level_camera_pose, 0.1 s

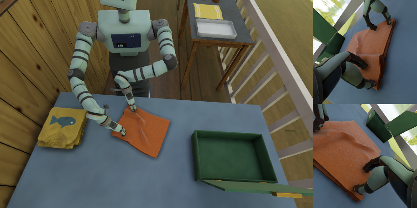R -175 873 346, 0 100 0, 92 0 -40, 49, tips 13 9 105, 18 70 105, 4 70 105. L -119 873 519, 0 100 0, -55 0 83, 42, tips 13 -12 105, 18 -66 106, 3 -67 105. Base. Camera 1697, 4 85 53, 100 -5 0
R456718337500600500592500460049t500500500i500500500m500500500 L470718380500600500445500583042t500500500i500500500m500500500 B500500500

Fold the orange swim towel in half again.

R456719336500600500592500460048t500500499 L470719380500600500445500583042t500501500m500499500
